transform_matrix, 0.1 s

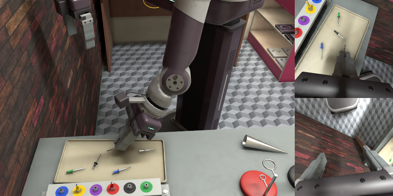R 413 -38 196, 0 0 -100, 0 100 0, 94. L 477 238 32, 53 -24 -81, -41 -91 0, 3. Camera 698 606 542, -49 -59 -65, -77 64 0
right matrix: -1.000 0.001 -0.002 0.413 0.001 1.000 -0.002 -0.038 0.002 -0.002 -1.000 0.196; gripper: 0.094
left matrix: 0.738 -0.412 0.535 0.477 -0.334 -0.911 -0.241 0.238 0.587 -0.001 -0.810 0.032; gripper: 0.003

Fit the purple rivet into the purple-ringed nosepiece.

right matrix: -1.000 0.001 -0.001 0.412 0.001 1.000 -0.001 -0.038 0.001 -0.001 -1.000 0.196
left matrix: 0.737 -0.413 0.534 0.477 -0.335 -0.911 -0.243 0.238 0.587 0.000 -0.810 0.037; gripper: 0.000
